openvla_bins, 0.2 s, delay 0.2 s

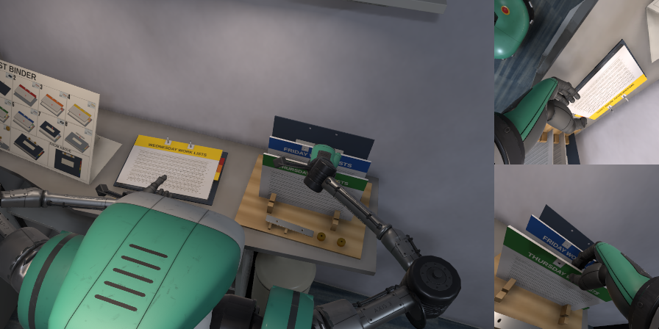R 191 13 1271, 3 42 91, 30 -87 39, 3, tips 15 36 125, 24 54 126, 7 54 125, -10 40 66, -21 39 59. L -246 63 1326, 35 -57 74, 17 -74 -65, 42, tips 15 -18 125, 21 -75 125, 4 -75 125, -13 -75 122, -27 -78 109. Base. Camera 2050, 5 -63 -77

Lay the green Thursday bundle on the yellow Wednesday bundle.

128 123 123 123 126 129 0 128 131 125 127 126 127 128 126 127 128 128 126 129 128 127 162 129 115 176 141 122 113 128 128 128 128 128 128 128 128 128 128 128 128 128 128 128 128 128 128
